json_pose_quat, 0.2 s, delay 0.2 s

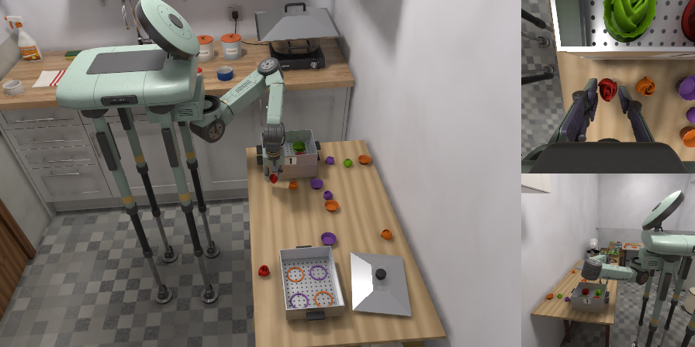R 485 -112 196, 0 16 -99, 100 1 0, 35. Base. Camera 422 -1357 1311, 1 75 -66, 100 -5 -4
{"arm": {"position": [0.485, -0.112, 0.196], "rotation": [0.058, -0.703, -0.707, -0.059], "gripper": 0.035}, "base": [0.000, 0.000, 0.000]}

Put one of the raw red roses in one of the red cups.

{"arm": {"position": [0.503, -0.096, 0.288], "rotation": [0.057, -0.703, -0.707, -0.058], "gripper": 0.032}}
